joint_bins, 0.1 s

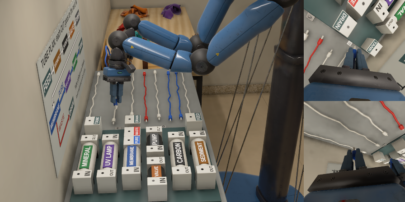R joints 4 17 103 18 -97 -32, 601 -184 134, 39 28 -88, -56 83 2, 13. L joints -22 38 71 -17 -106 -56, 632 60 130, 14 26 -96, 94 27 20, 13. Torso joints 726. Base. Camera 743 1398 848, -16 -86 -48, -98 20 -3

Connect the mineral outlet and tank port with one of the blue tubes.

118 134 121 123 131 137 0 138 131 128 139 128 130 0 128 128 128 128
